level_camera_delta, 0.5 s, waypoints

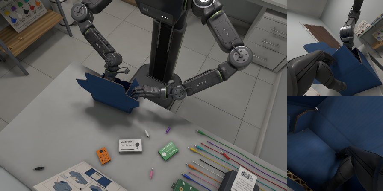R -159 927 548, -2 100 -2, -40 -3 -92, 81, tips 13 -8 102, 18 89 104, 3 90 105, -11 91 102, -23 87 86. L 4 833 491, -63 77 6, 77 64 -10, 64, tips 13 -1 104, 18 -78 105, 3 -77 105, -10 -78 102, -23 -78 90. Base. Camera 1740, 3 86 50, 100 -3 0

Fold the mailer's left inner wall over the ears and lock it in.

R503512503504499498489t501502500i500500500m504482502r500500500l500501499 L474513507489507489492t499498500i500503500m500502500r500502500l500501500 B500500500
